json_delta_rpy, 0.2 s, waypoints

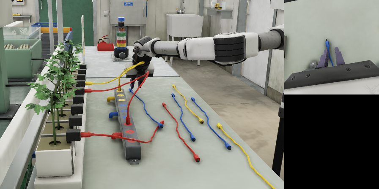R 726 -396 39, -7 -57 -82, -99 11 1, 22. Base. Camera 1233 958 432, -35 -89 -29, -93 36 2

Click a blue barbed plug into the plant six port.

{"arm": {"position": {"x": 1.7, "y": -0.9, "z": 0.1}, "rotation": {"roll": 0.0, "pitch": -0.1, "yaw": 0.1}}}
